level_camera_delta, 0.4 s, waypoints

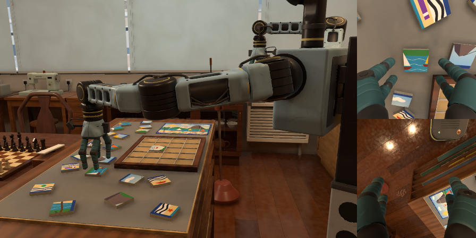R 379 131 1459, 0 100 0, -64 0 -77, 112, tips 19 -66 131, 19 66 131, -19 66 131, -19 -66 131. L -268 340 922, 1 100 1, 17 -1 98, 76, tips 19 46 131, 19 -46 131, -19 -46 131, -19 46 131. Base. Camera 397, 0 22 97, 100 2 0

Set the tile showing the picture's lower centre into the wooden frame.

R500500500500500500500 L496502497500500501501t500500500i500500500m500500500r500500500 B500500500
